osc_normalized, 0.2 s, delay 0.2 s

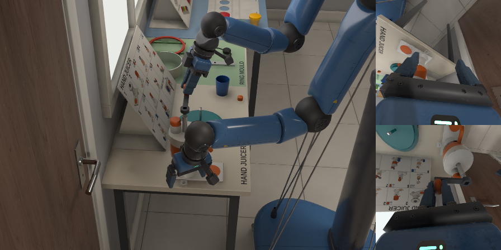R 528 19 1067, 33 8 -94, -25 97 0, 20. L 525 288 943, 15 -30 -94, 89 45 0, 92. Base. Camera 510 1350 1984, 1 -78 -63, -100 -2 1

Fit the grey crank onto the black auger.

[0.001, -0.001, -0.029, 0.000, 0.000, 0.000, 1.00, 0.000, 0.000, 0.000, 0.000, 0.000, 0.000, -0.95, 0.000, 0.000, 0.000]
